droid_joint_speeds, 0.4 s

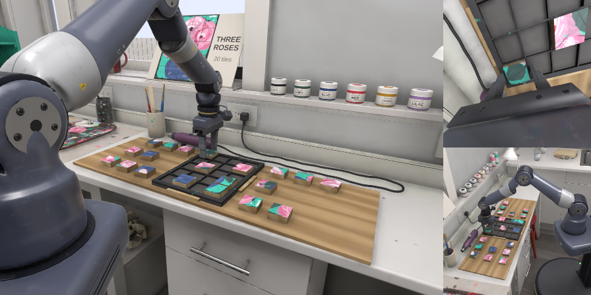R joints 22 65 57 0 58 97, 603 -224 37, 0 0 -100, -87 50 0, 56. Torso joints 491. Base. Camera -275 -266 381, 94 0 -35, 0 -100 1

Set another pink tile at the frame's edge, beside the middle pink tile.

[-0.03, -0.08, 0.02, -0.02, 0.05, 0.04, 0.49, 0.000, 0.000, 0.000, 0.000]
